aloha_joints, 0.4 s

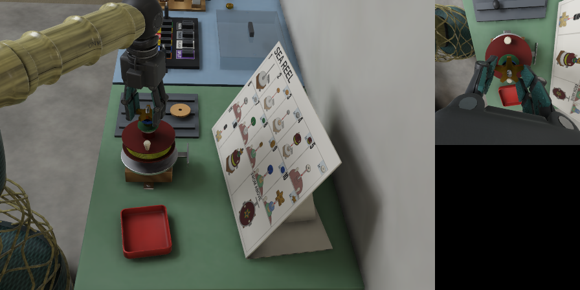R joints 134 21 73 106 -51 -81 -12, 591 73 177, 1 -1 -100, 100 -5 1, 49. Torso joints 415. Camera 926 -758 881, -15 73 -67, 97 25 6
[2.334, 0.373, 1.266, 1.846, -0.894, -1.422, -0.217, 0.44, 0.415]

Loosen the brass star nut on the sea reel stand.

[2.190, 0.401, 1.428, 1.832, -0.997, -1.537, -1.030, 0.35, 0.416]
